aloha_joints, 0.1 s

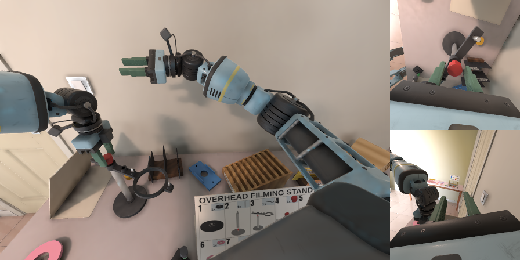R joints 104 26 -71 69 -31 39 -82, 607 8 583, 21 98 1, 89 -20 40, 40. L joints 134 17 -132 81 -52 69 116, 533 143 309, 1 0 -100, 95 -32 1, 45. Torso joints 500. Base. Head -21 35. Camera 118 -32 654, 76 -30 -58, -36 -93 0
[2.339, 0.303, -2.309, 1.405, -0.909, 1.196, 2.017, 0.41, 1.821, 0.449, -1.234, 1.212, -0.537, 0.677, -1.425, 0.37, 0.500, 0.000, 0.000, 0.000, -0.370, 0.613]

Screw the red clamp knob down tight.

[2.321, 0.318, -2.271, 1.406, -0.947, 1.219, 2.462, 0.41, 1.824, 0.450, -1.234, 1.214, -0.538, 0.676, -1.423, 0.37, 0.500, 0.000, 0.000, 0.000, -0.370, 0.613]
